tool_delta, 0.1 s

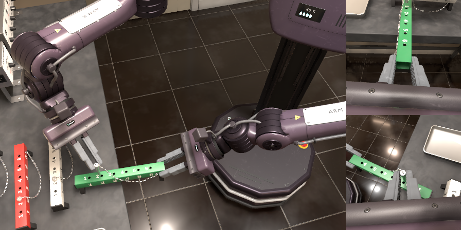R -177 678 342, 46 70 -55, -76 -1 -65, 10. L -18 751 364, -85 50 -16, -18 0 98, 24. Camera 1639, 1 82 57, 100 -1 0

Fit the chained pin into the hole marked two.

R495499501500501501490 L500500500500500500476
